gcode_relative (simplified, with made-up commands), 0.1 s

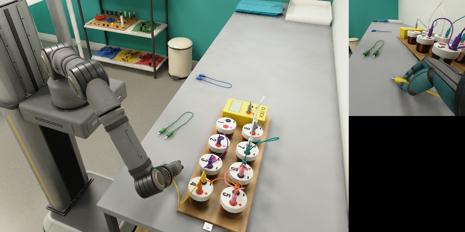R 468 -69 11, -47 43 -77, 68 74 0, 1, tips 14 29 103, 13 49 104, 6 37 55. Base. Camera 723 -615 730, -30 71 -63, 92 38 -1

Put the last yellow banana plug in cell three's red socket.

G91 G1 X2.8 Y0.9 Z11.4 A-1.5 B-1.5 C-2.2 S0.0
M100 (thumb) 0.5 -0.9 1.2
M100 (index) -0.3 1.6 0.8
